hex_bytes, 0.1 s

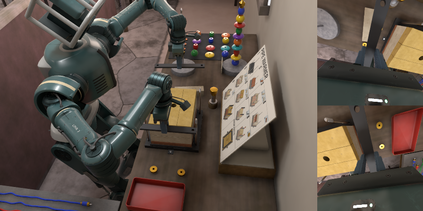R -43 768 718, 0 100 0, -19 1 -98, 26. L 32 767 1108, 1 100 0, -13 0 -99, 26. Base. Camera 955, -6 68 73, 100 9 0

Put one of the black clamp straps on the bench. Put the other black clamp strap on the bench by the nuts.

801844857800800800E8C8166DB80E80A7FC7DDE8C800800800
